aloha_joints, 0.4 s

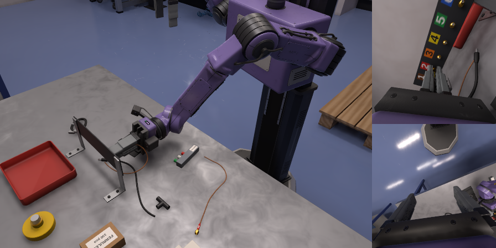R joints 154 42 61 107 97 118 -165, 393 -161 282, 0 0 -100, 0 100 0, 94. L joints 118 -1 19 88 -132 -81 -85, 720 167 78, 97 23 0, 4 -16 -99, 8. Torso joints 666. Base. Camera 826 745 623, -38 -68 -63, -87 49 -1
[2.053, -0.024, 0.338, 1.541, -2.305, -1.416, -1.482, 0.09, 2.686, 0.727, 1.060, 1.859, 1.701, 2.058, -2.876, 1.00, 0.666, 0.000, 0.000, 0.000]

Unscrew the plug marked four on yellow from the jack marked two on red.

[1.930, 0.221, 0.601, 1.547, -2.470, -1.518, -0.597, 0.00, 2.686, 0.729, 1.060, 1.863, 1.701, 2.057, -2.874, 1.00, 0.666, 0.000, 0.000, 0.000]
